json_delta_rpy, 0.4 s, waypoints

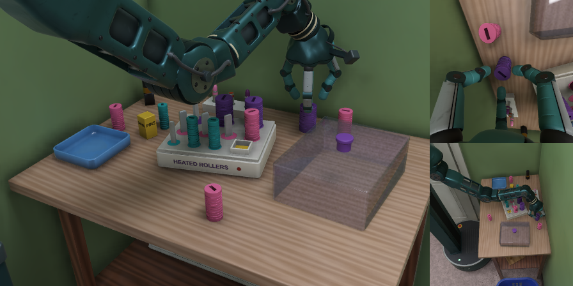R 667 -154 878, 15 2 -99, -69 72 -9, 46, tips 0 -31 153, 27 16 153, -27 16 153. Camera -260 -420 1309, 77 41 -49, 44 -89 -5

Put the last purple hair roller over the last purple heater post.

{"arm": {"position": {"x": 0.4, "y": 0.4, "z": 6.2}, "rotation": {"roll": 0.3, "pitch": 3.7, "yaw": -28.1}, "thumb": {"thumb_x": 0.0, "thumb_y": -0.1, "thumb_z": 0.0}, "index": {"index_x": 0.1, "index_y": 0.1, "index_z": -0.1}, "middle": {"middle_x": -0.2, "middle_y": 0.2, "middle_z": -0.1}}}
